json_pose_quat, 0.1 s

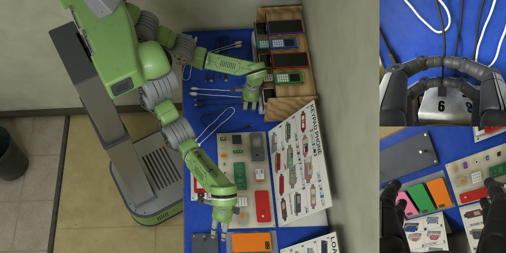R 97 -601 1007, 0 0 -100, 70 71 0, 126, tips 18 -74 147, 18 74 147, -18 74 147, -18 -74 147. L 468 -164 830, -10 1 -100, 45 89 -3, 0, tips 18 7 131, 18 -6 131, -18 -7 131, -18 8 131. Base. Camera -124 -968 2527, 17 44 -88, 88 -47 -6
{"right": {"position": [0.097, -0.601, 1.007], "rotation": [0.001, 0.380, 0.925, -0.001], "gripper": 0.126, "thumb": [0.018, -0.074, 0.147], "index": [0.018, 0.074, 0.147], "middle": [-0.018, 0.074, 0.147], "ring": [-0.018, -0.074, 0.147]}, "left": {"position": [0.468, -0.164, 0.830], "rotation": [0.049, -0.232, -0.971, 0.004], "gripper": 0.000, "thumb": [0.018, 0.007, 0.131], "index": [0.018, -0.006, 0.131], "middle": [-0.018, -0.007, 0.131], "ring": [-0.018, 0.008, 0.131]}, "base": [0.000, 0.000, 0.000]}

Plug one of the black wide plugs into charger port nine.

{"right": {"position": [0.098, -0.601, 1.006]}, "left": {"position": [0.467, -0.165, 0.829], "rotation": [0.047, -0.233, -0.971, 0.004], "thumb": [0.018, 0.000, 0.126], "index": [0.018, 0.005, 0.123], "middle": [-0.018, 0.004, 0.123], "ring": [-0.018, -0.003, 0.123]}}
